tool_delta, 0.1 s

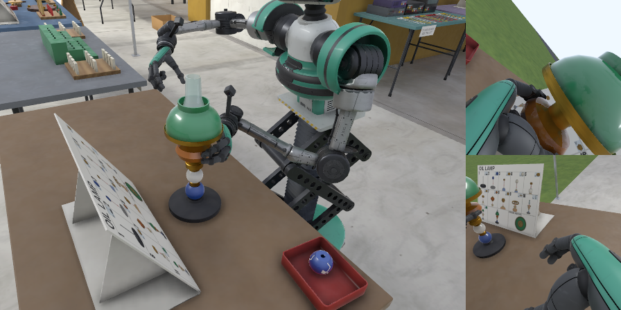R -187 417 1068, 50 72 -48, -69 0 -72, 75, tips 15 1 125, 24 92 126, 6 91 125, -10 40 66, -22 39 60. L -72 435 691, -79 0 -61, -61 1 79, 84, tips 16 2 125, 24 -98 126, 6 -96 125, -10 -40 63, -21 -39 57. Base. Camera 618, 3 55 84, 100 -5 0

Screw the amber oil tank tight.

R500500500500500500501t500500500i500500500m500500500r500500500l500500500 L500496500451500500486t499483501i500503501m500508500r500500498l501500498 B500500500
